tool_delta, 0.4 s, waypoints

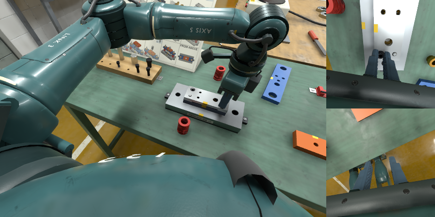R 357 258 72, 0 100 0, 79 0 -61, 36. L 180 330 281, -1 100 3, 58 -2 82, 12. Base. Head 24 52. Camera 404, 0 79 61, 100 0 0

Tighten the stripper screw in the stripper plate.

R500500500500500500500 L497498500499498607489 B500500500
